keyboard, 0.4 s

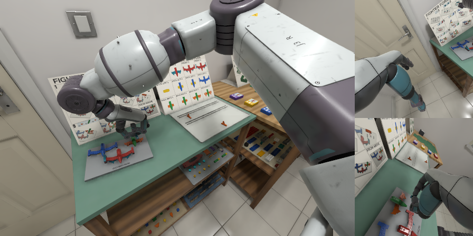R -167 380 401, 0 100 1, 90 -1 43, 0, tips 24 47 133, 28 69 136, 9 56 79. L -489 205 24, 0 100 0, 55 0 -83, 119, tips 22 14 152, 30 -130 154, 6 -130 154. Base. Head -34 36. Camera 449, 0 58 81, 100 0 0

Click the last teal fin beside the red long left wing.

R> a14 f19 s21 e6 j1
